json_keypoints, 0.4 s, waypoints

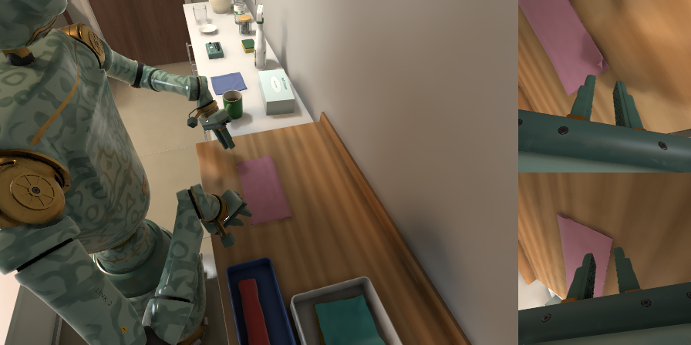R 405 -118 60, 51 24 -82, -75 -34 -57, 25. L 402 173 64, 35 -45 -82, -51 65 -57, 24. Base. Camera 371 -551 767, 12 63 -77, 98 -20 -1
{"right": {"points": [343.5, -146.7, 158.6, 421.9, -110.5, 72.3, 388.2, -125.8, 46.9]}, "left": {"points": [361.0, 226.2, 162.6, 391.2, 187.0, 51.1, 413.8, 158.1, 76.2]}, "base": [0.0, 0.0, 0.000]}

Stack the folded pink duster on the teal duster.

{"right": {"points": [377.6, -123.7, 174.9, 437.3, -79.2, 78.0, 406.6, -108.1, 57.2]}, "left": {"points": [361.1, 226.5, 162.6, 391.2, 187.1, 51.1, 413.8, 158.2, 76.3]}, "base": [-0.1, 0.0, 0.000]}
